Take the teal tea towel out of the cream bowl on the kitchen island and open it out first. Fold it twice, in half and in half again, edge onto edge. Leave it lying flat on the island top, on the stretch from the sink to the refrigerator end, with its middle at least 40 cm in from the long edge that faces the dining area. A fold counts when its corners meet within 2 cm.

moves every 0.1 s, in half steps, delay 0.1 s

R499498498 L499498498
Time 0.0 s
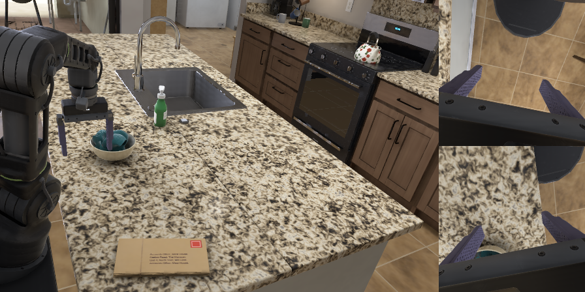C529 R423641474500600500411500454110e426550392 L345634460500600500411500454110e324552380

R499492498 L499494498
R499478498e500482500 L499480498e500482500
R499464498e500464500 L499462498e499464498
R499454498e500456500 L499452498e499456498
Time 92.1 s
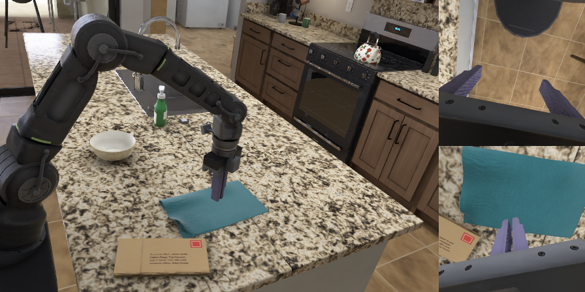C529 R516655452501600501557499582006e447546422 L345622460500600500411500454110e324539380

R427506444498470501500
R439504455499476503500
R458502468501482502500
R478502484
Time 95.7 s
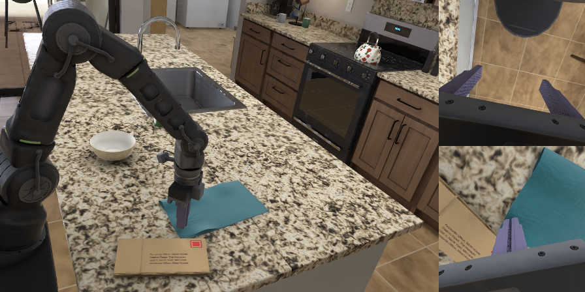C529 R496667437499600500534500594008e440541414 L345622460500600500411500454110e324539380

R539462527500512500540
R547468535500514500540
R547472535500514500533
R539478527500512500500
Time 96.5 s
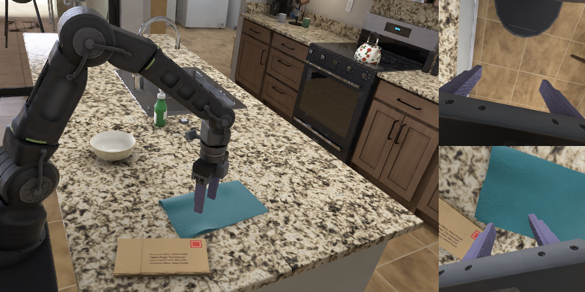C529 R510657447499600501546500589063e444544419 L345622460500600500411500454110e324539380

hold
R503500501500502500500
R518500511500508500500
R538500525499516498500
R561500543499526498500
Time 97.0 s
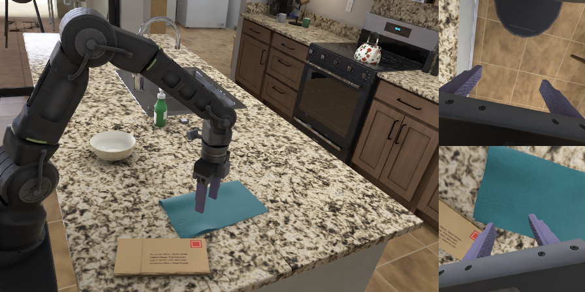C529 R512657448499600501549500587063e446545420 L345622460500600500411500454110e324539380

R577500554500532500500e554548549
R585502560500534500500e561560551
R585502560499536498500
R586500562499536498500
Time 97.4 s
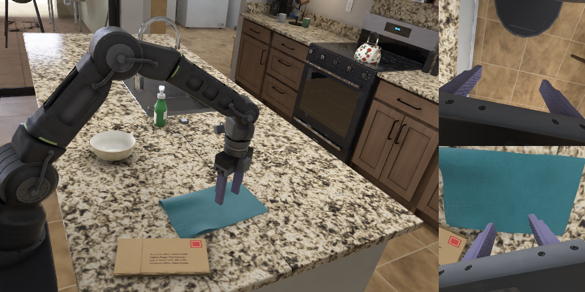C529 R528657460499600500567501574063e457555431 L345622460500600500411500454110e324539380

R585500558501534497500
R568500547501528497500
R547500535501520497500
R525498517501510497500
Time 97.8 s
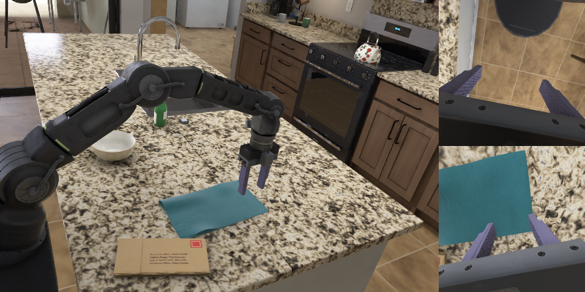C529 R546658472499600499583501555063e469574440 L345622460500600500411500454110e324539380

hold
hold
hold
R500514500500500500500
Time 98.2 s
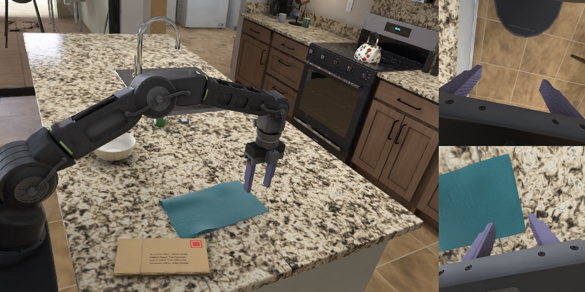C529 R549658475500600499586500551063e472578441 L345622460500600500411500454110e323539380

R501530502499500503500
R503536501
R503534501499500503500
R502532499499500503500
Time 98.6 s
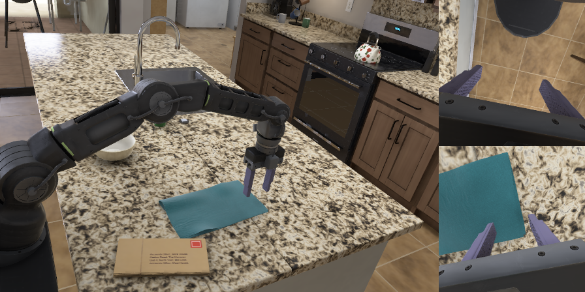C529 R550663475499600499586502551063e474582442 L345622460500600500411500454110e324539380

R502532499499500503500
R500528500501500502500
R497520499
R497512497
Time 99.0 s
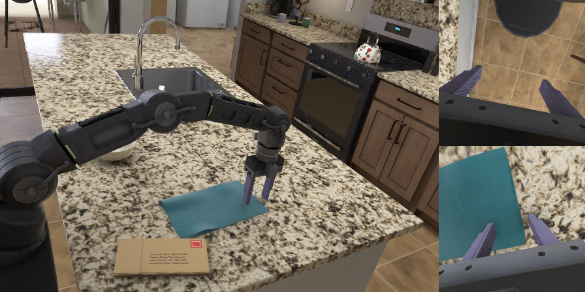C529 R550671476497600498586504551063e476589443 L345622460500600500411500454110e323539380

R499506498
hold
R497502499500500500487
R494502496
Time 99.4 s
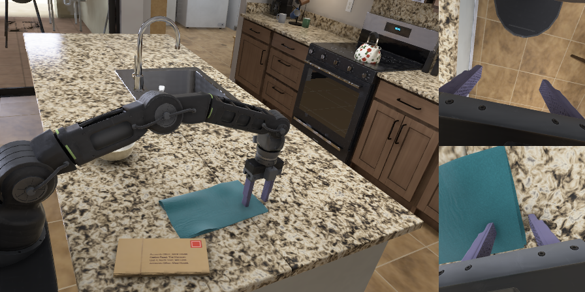C529 R550672476497600498586504551063e476589443 L345622460500600500411500454110e324539380

R489502493500500500483
R489500491
R492500494
R495500497500500500497
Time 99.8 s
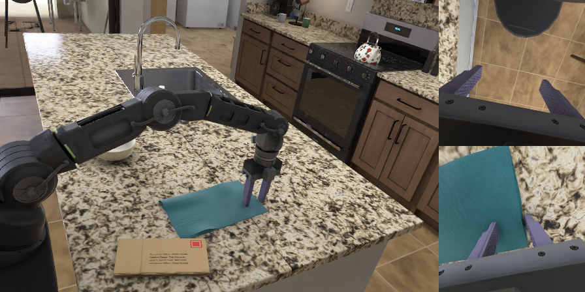C529 R549672475496600498586504551047e475586443 L345622460500600500411500454110e324539380

hold
hold
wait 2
R499496498509500484500
R499492496518500471497
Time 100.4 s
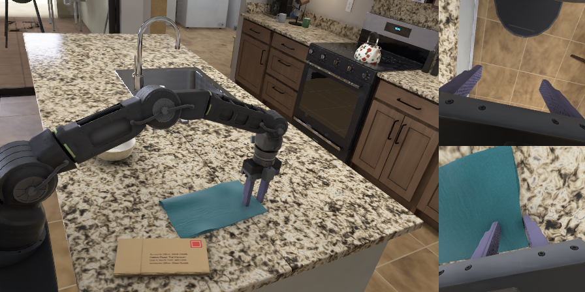C529 R548672475496600498586504551044e475586443 L345622460500600500411500454110e324539380

R494490496519500468496
R494492496519500468504
R494492496519500468500
R492492496519500468507
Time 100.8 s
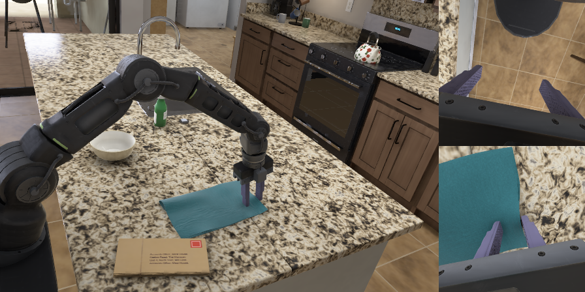C529 R548671474519598512584478550038e464566439 L345622460500600500411500454110e324539380

R492494494519500468500
R492494494520500470496
R492496494515500476500
R494498496511500482500
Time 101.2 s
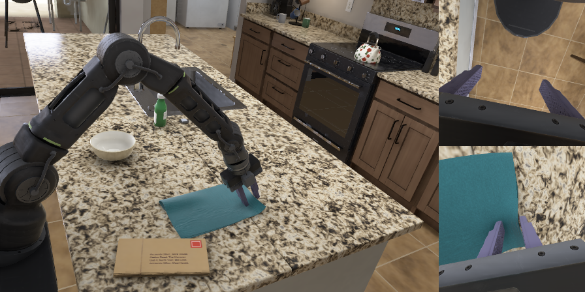C529 R546669474541588525575452545031e458556431 L345622460500600500411500454110e324539380

R494500496509500484500
R496498495507500489500
hold
R497504499501500502497
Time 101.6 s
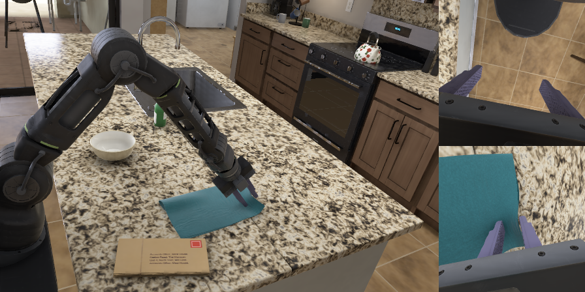C529 R545668473551580531569440541031e458553424 L345622460500600500411500454110e324539380

R498508501496500508500
R501506502494500513500
R501504502494500513500
R500504500492500513500
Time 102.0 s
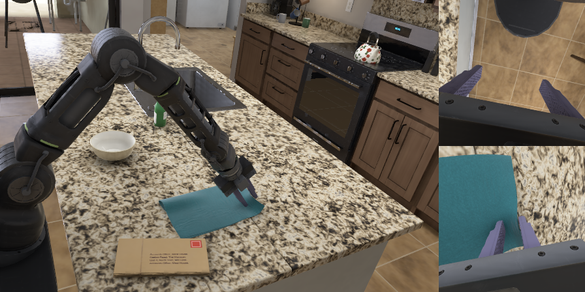C529 R546669473548583529571444543028e457554428 L345622460500600500411500454110e324539380

R499506498488500521500
R499508498484500528500
R501510497481502532500
R501510497479502532495
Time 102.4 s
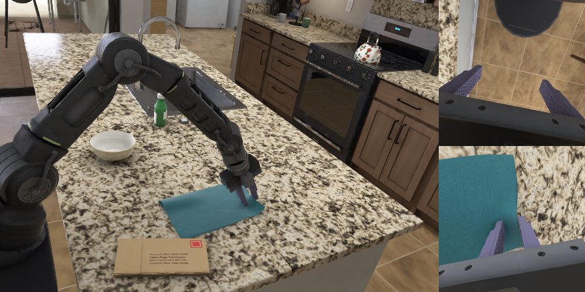C529 R546669473535591522578458547029e458557434 L345622460500600500411500454110e324539380

R499510496479500532500
R499508496482500529490
R502500499485500524490
R504492501487500519490
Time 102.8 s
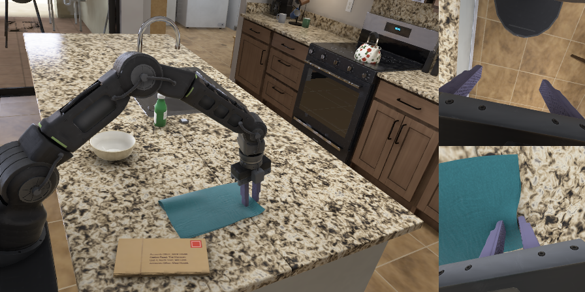C529 R546671473514599508585484551024e465568441 L345622460500600500411500454110e324539380

R508494499491500516490
R507494502494500513491
R503496501496500508491
R500498500499500503494
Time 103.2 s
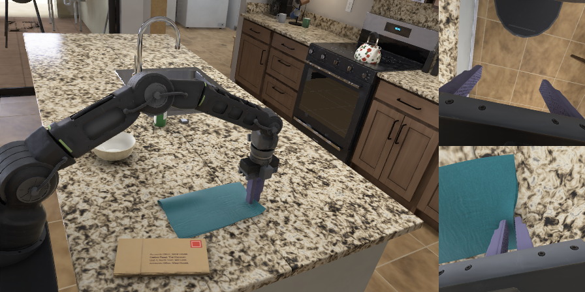C529 R548670474501600501586499551013e471579444 L345622460500600500411500454110e324539380

R499500498500500500494
R499500496499500498494
R499502496499500498495
hold
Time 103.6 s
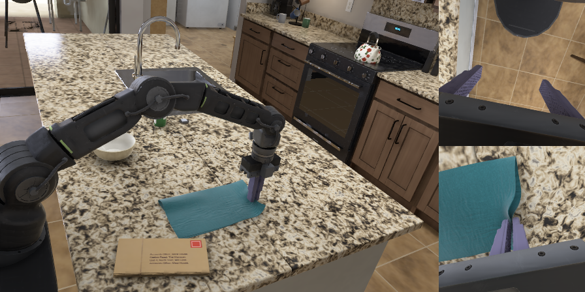C529 R548669474500600500586500552007e471580444 L345622460500600500411500454110e324539380

hold
R501506497
hold
R499506496500502500490
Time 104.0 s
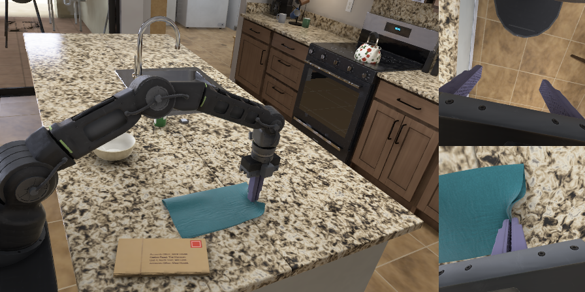C529 R548669475500600500586500552004e471580444 L345622460500600500411500454110e324539380

hold
R499506498
hold
hold
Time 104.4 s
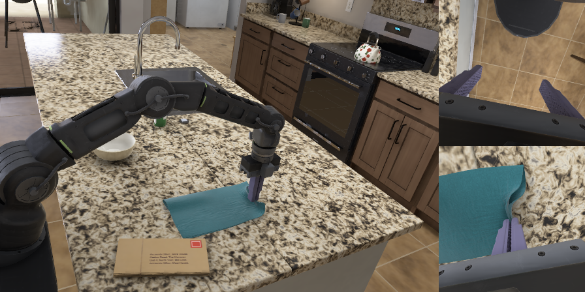C529 R548669475500600500586500551003e471580444 L345622460500600500411500454110e324539380

R491494492499500503500
R482480485497500505500
R469462477498502507500
R459448472496502508500
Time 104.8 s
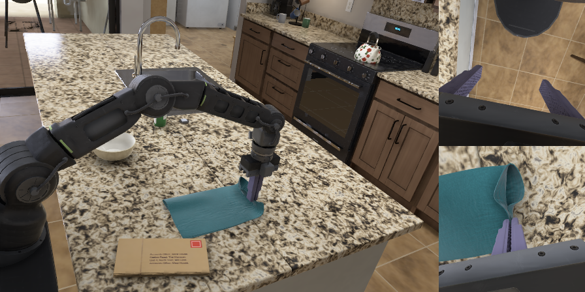C529 R546668473499600499586502551003e471579444 L345622461500600500411500454110e324540380

R452448470496502508500
R451454468496502506500
R449460466
R446466465500502500500
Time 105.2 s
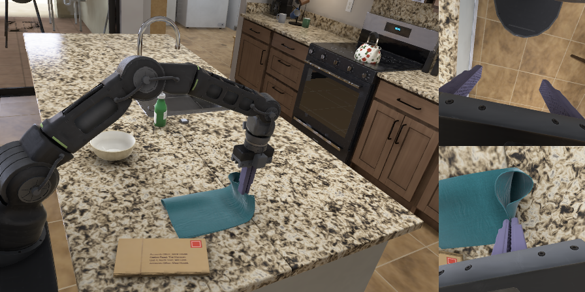C529 R537657467494600497587507550003e464567440 L345622460500600500411500454110e324539380

R446474463503502495500
R443482462504502492500
R441490463506502492500
R444498464505500490500
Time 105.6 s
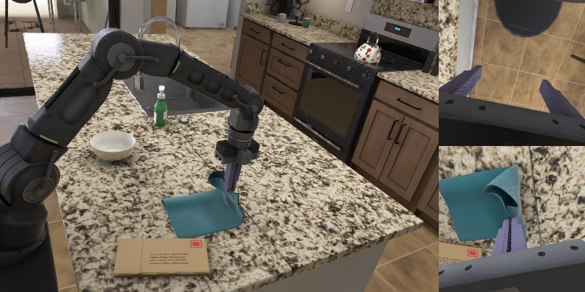C529 R525652460498600499587503549003e453553431 L345622460500600500411500454110e324539380

R444504464507502489500
R444510464509502489500
R444516464508502487500
R445522468508500487500
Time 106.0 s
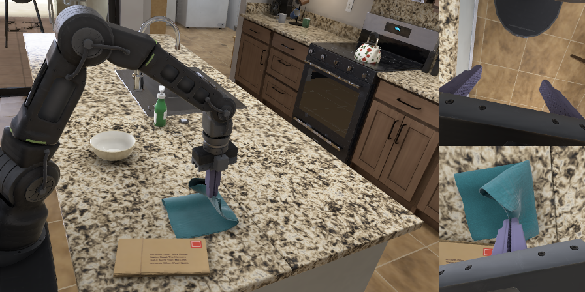C529 R513653452507600505588492548003e442543416 L345622460500600500411500454110e324539380

R450528470508500487500
R457532472508502487500
R463530477508502487500
R470528480509500489500
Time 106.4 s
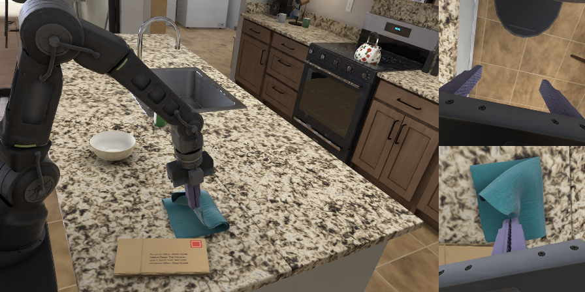C529 R502659446517598511586480546003e434539404 L345622460500600500411500454110e324540380

R475530483507500489500
R480530485507502489500
R484524491505502490500
R489516491504500492500
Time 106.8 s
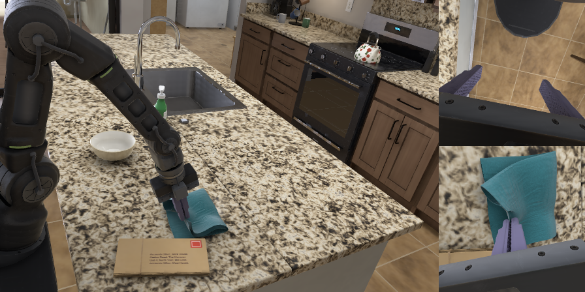C529 R497666442526595516584470544003e431538401 L345622460500600500411500454110e324540380

R492508494
hold
hold
hold
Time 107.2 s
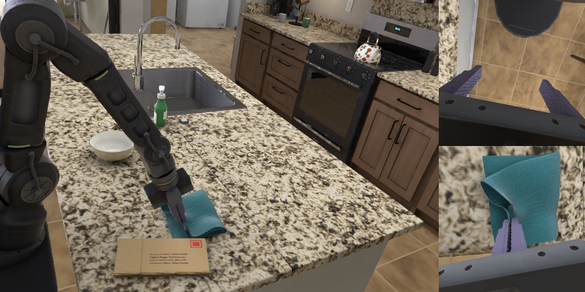C529 R496668441530594518583465544003e430538402 L345622460500600500411500454110e324539380

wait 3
R497504497498502501521
hold
R497502497499502503500
R499502498
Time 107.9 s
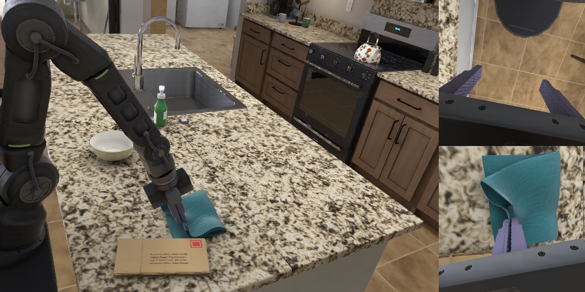C529 R495668441530594517583465543005e430538403 L345622460500600500411500454110e324539380

R503498503499500503500
R503496503499500503500
R499498498497500505500
R491498492496500508500
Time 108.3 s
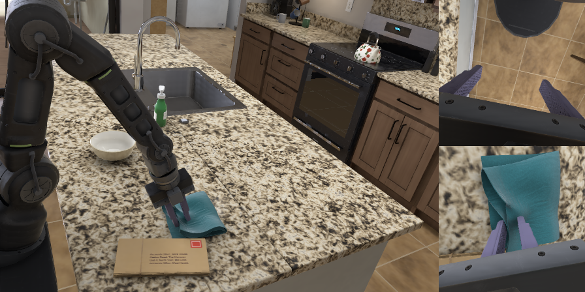C529 R496668442528595516584467543024e431538403 L345622460500600500411500454110e324540380

R480498490493500511500
R472494486492500515500
R472486484491500518500
R474476485489500518500
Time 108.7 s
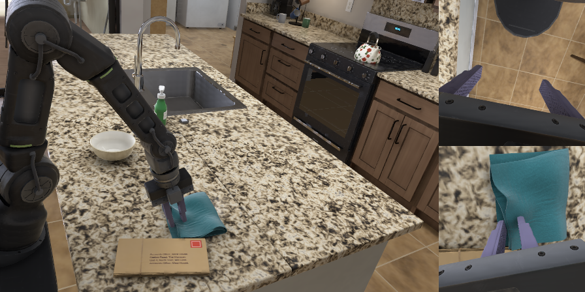C529 R492668440520597512586477545024e431538402 L345622460500600500411500454110e324539380

R479460494488496521500
R484446503488488521500
R491442516491480516500
R497448524491478511500
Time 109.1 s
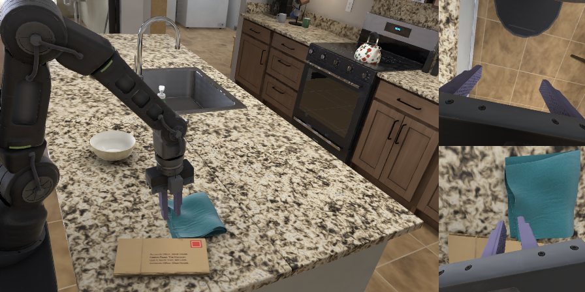C529 R488660439505600504587494550024e430538400 L345622460500600500411500454110e324539380

R499468517494484508500
hold
hold
R497500499
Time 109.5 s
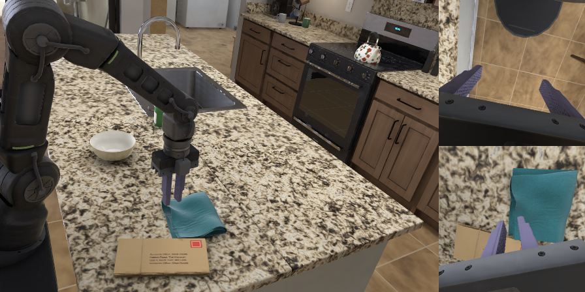C529 R488653442499600500580501559024e431538401 L345622460500600500411500454110e324539380

hold
hold
R505498503502492499540
R511500507502484499540
R518502509500474500540
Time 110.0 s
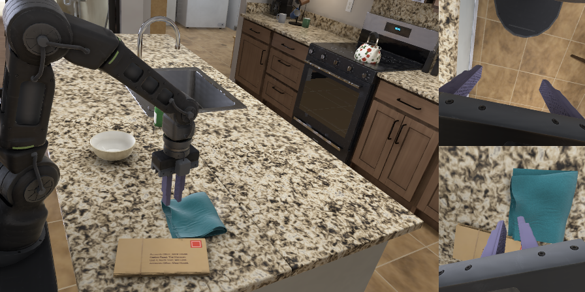C529 R488653443499600500579501561024e431538401 L345622460500600500411500454110e324539380

R523502511499466498540
R526502515499464498540
R526502515500464500540
R524502515502462499540
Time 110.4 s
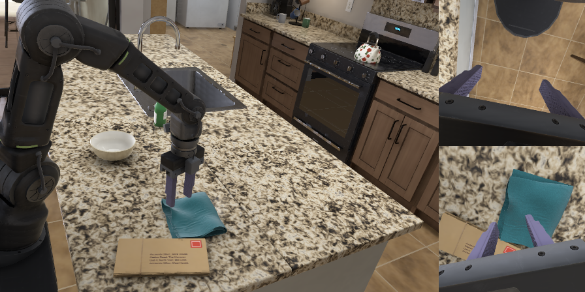C529 R493654446500600500563501578057e435539405 L345622460500600500411500454110e324539380

R523502513502462499540
R525502513500462500535
R526502515500464500500
R524502515502464499500
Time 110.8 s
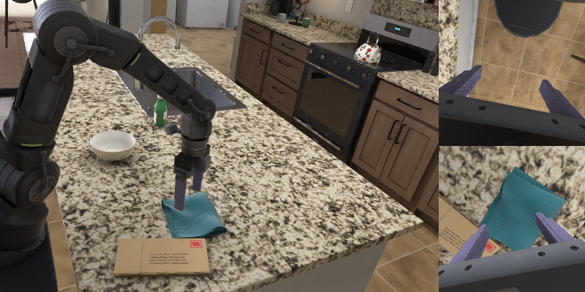C529 R499654449499600500538500593093e440541410 L345622460500600500411500454110e324539380

R523502513502464499500
R525502513501464497500
R526502515501462497500
R526502515500462500500
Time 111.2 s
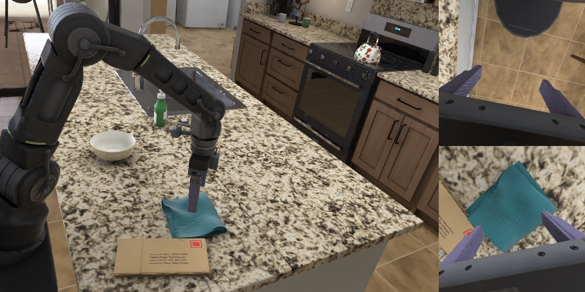C529 R505655452499600500511500599110e443543416 L345622460500600500411500454110e324539380

R524502515500464500500
R523506513500464500500
R518510511502464499500
R515522508502476499500
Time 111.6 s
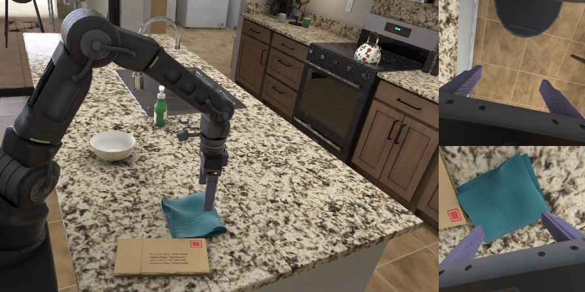C529 R511656456499600500482500598110e446546423 L345622460500600500411500454110e324539380

R511534503499488498500
R502540499
R493538498
R490530495
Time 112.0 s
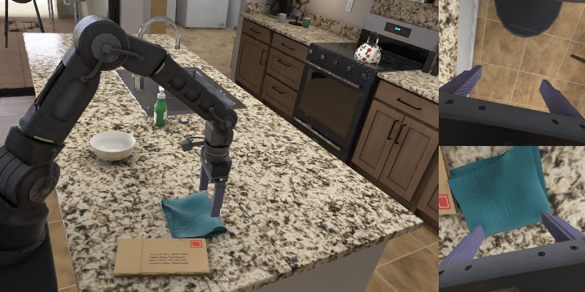C529 R513664457499600500470500595110e449549428 L345622460500600500411500454110e324539380

R487522494
R487518494
R490516495
R494514496
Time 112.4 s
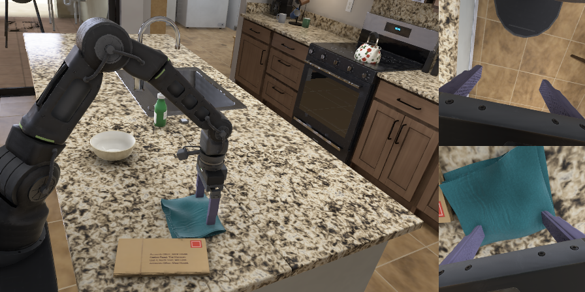C529 R511669457500600500470500595110e449550429 L345622460500600500411500454110e324539380

R497510499
R496510499
hold
hold
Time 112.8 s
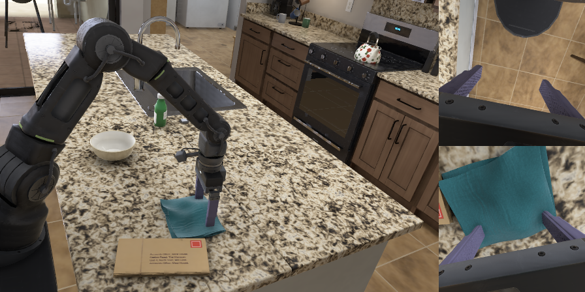C529 R511670456501600499470501595110e450550430 L345622460500600500411500454110e324539380

hold
hold
R501508504
R508506510
R520506523503496503500
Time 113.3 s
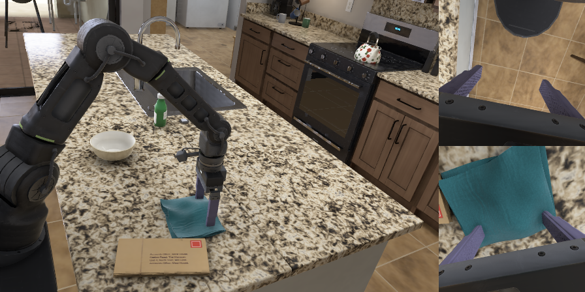C529 R511671457500600499470501595110e450550430 L345622460500600500411500454110e324539380

R535506535503494501500
R543504541504494501500
R542504543504492501500
R541506541503492501500
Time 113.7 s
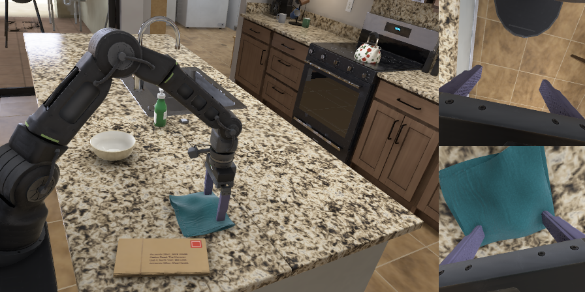C529 R519670464499600500467500594110e453555436 L345622460500600500411500454110e324539380

R541506541503492501500
R543506541504492501500
R541506541504492501500
R532506534502492499500
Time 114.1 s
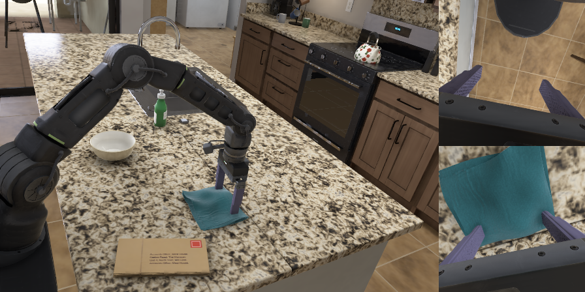C529 R528670473499600500461500592110e459564443 L345622460500600500411500454110e324539380

R523506524
R511506513504498501500
hold
hold
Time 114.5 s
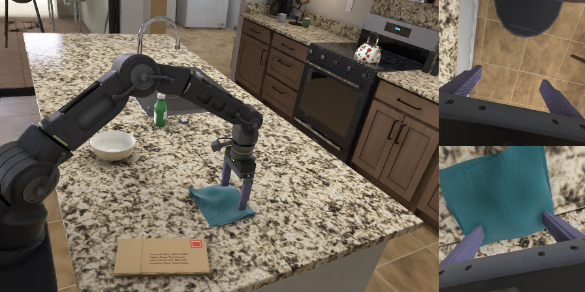C529 R533670477499600500459500591110e462569446 L345622460500600500411500454110e324539380

hold
R498494501
R498480501
R497464499
R492450494502498499490
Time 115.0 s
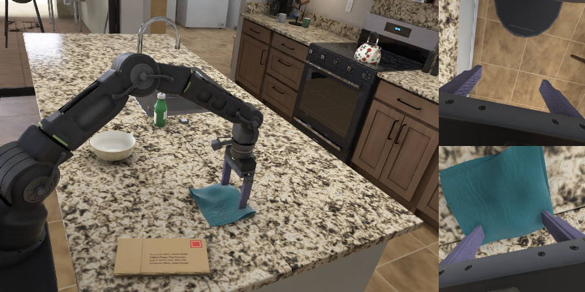C529 R533669477499600500459499591110e461569445 L345622461500600500411500454110e324540380

R470452480502498499460
R447462467500498500460
R431474458500496500460
R426484455500496500460
